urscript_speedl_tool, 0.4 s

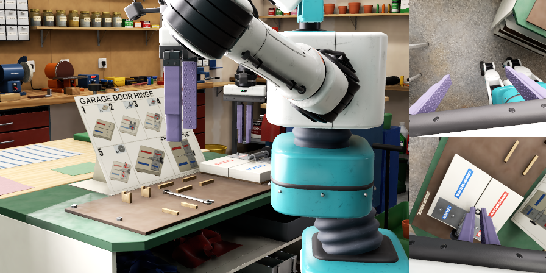R 124 317 1827, -1 100 1, -96 -1 29, 12. L -38 153 1000, 0 100 0, 16 0 99, 128. Base. Camera 437, 0 17 99, 100 0 0

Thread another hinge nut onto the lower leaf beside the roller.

speedl(in_tool([-0.079, -0.123, 0.003, 0.01, 0.01, -1.57]), a=5) # right
rq_move(254) # right
speedl(in_tool([0.000, 0.000, 0.000, 0.00, 0.00, 0.00]), a=5) # left
rq_move(0) # left
set_base([0.000, 0.000, 0.000])
